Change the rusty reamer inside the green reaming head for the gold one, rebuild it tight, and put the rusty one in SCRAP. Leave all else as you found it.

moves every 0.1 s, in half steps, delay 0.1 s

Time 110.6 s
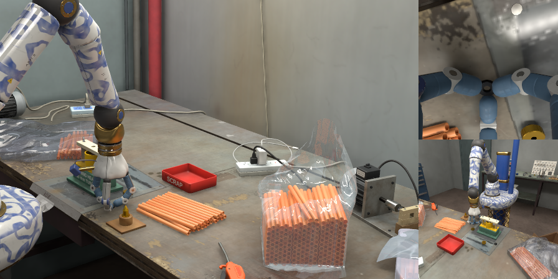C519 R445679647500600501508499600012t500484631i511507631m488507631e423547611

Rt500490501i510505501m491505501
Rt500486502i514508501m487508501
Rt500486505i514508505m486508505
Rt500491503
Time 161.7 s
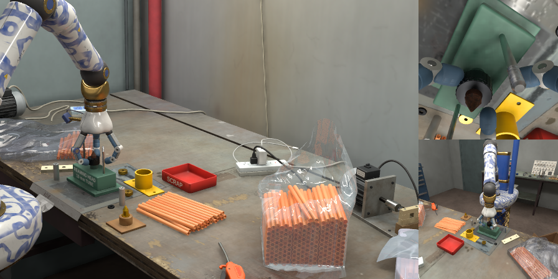C519 R431662683500600500576500565048t500466633i527516632m473515632e408548626

R526500492
R499500487t500506498
R467498494t500504498
R451498513t500501500
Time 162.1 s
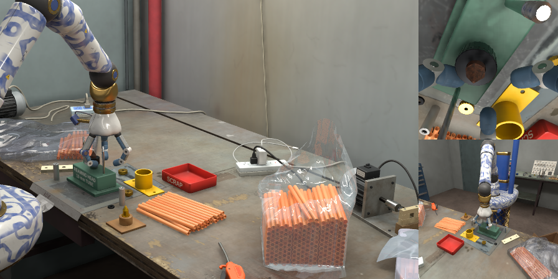C519 R436662681500600500576500565046t500469633i527516632m473515632e410548624

R456500540t500499500
R479500554t500498501
R503500543
R517500516
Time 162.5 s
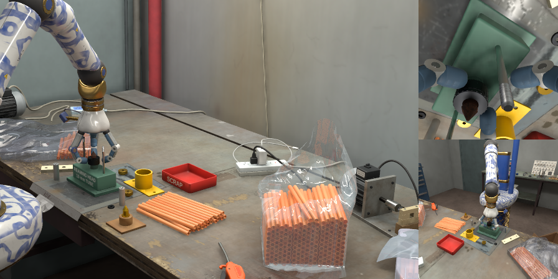C519 R428662688500600500576500565046t500469632i527516632m473515632e407549628

R512500488
R503500469
R510500458
R526500461t500501500
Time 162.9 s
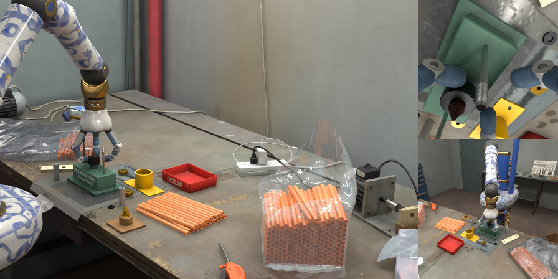C519 R429662688500600500576500565047t500468633i527516632m473515632e407550628

R537500479
R541500492t500504499
R526500492t500505498
R499500487t500506498
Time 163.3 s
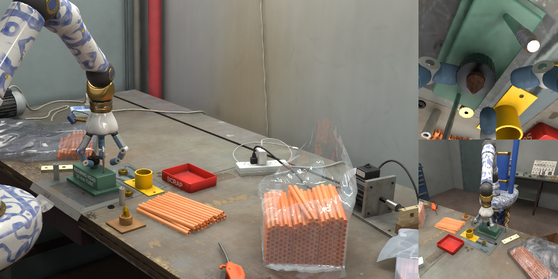C519 R435662682500600500576500565049t500465634i527516632m473515632e410549625

R467498494t500504498
R451498513t500501500
R456500540t500499500
R479500554t500498501
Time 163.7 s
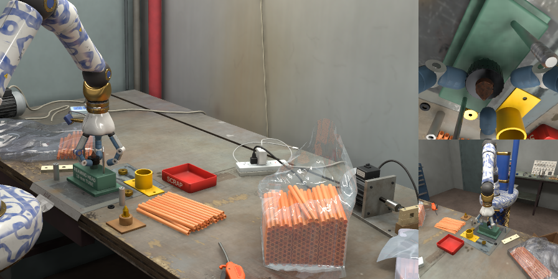C519 R430662682500600500576500565045t500470632i527516632m473515632e408547625

R504500541
R517500516
R512500488
R502500470
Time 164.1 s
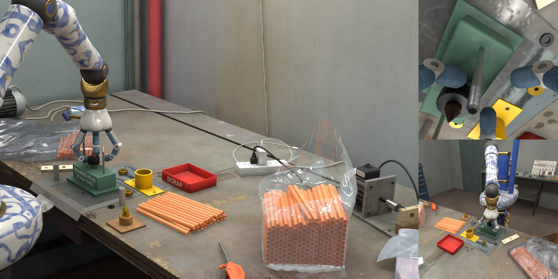C519 R429662690500600500576500565047t500468633i527516632m473515632e407551629

R511500461
R525498463
R538498477t500503499
R541500492
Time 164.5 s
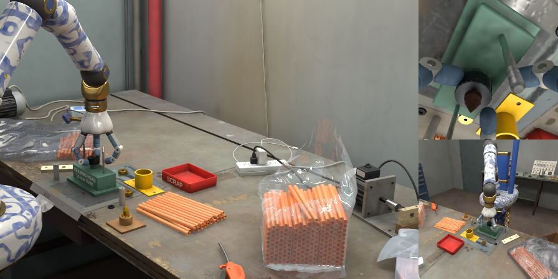C519 R431662684500600500576500565049t500465634i527516632m473515632e408548626

R527500492t500506498
R508500486
R483498488t500504498
R466498494t500500499
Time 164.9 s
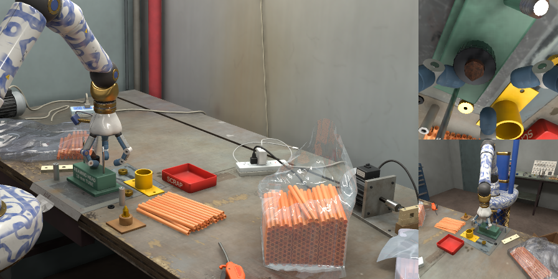C519 R436662681500600500576500565046t500470632i527516632m473515632e410548624

R461500505t500498500
R463500510t500498501
R478500510
hold
